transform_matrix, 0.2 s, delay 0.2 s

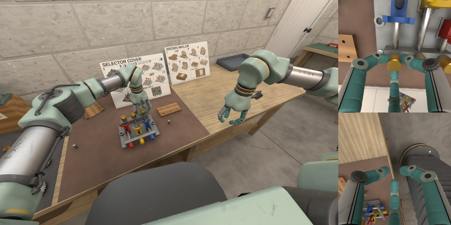R 371 -345 991, 0 0 -100, -88 47 0, 24, tips 0 -20 147, 17 10 147, -17 10 147. L 598 37 896, 0 0 -100, -73 69 1, 23, tips 0 20 146, 17 -10 146, -17 -10 146. Base. Head -12 46. Camera 105 -20 1380, 67 -15 -73, -21 -98 0
right matrix: -0.470 -0.883 0.002 0.371 -0.883 0.470 0.002 -0.345 -0.002 -0.001 -1.000 0.991; gripper: 0.024; thumb: 0.000 -0.020 0.147; index: 0.017 0.010 0.147; middle: -0.017 0.010 0.147
left matrix: -0.687 -0.727 -0.005 0.598 -0.727 0.687 0.003 0.037 0.001 0.006 -1.000 0.896; gripper: 0.023; thumb: 0.000 0.020 0.146; index: 0.017 -0.010 0.146; middle: -0.017 -0.010 0.146
base: 0.000 0.000 0.000
head: -0.215 0.806

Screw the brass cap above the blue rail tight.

right matrix: -0.470 -0.883 0.002 0.370 -0.883 0.470 0.002 -0.345 -0.003 -0.001 -1.000 0.991
left matrix: -0.824 -0.566 -0.005 0.599 -0.566 0.824 0.005 0.037 0.002 0.007 -1.000 0.898; gripper: 0.007; thumb: 0.000 -0.005 0.132; index: -0.012 0.006 0.125; middle: 0.013 0.008 0.125
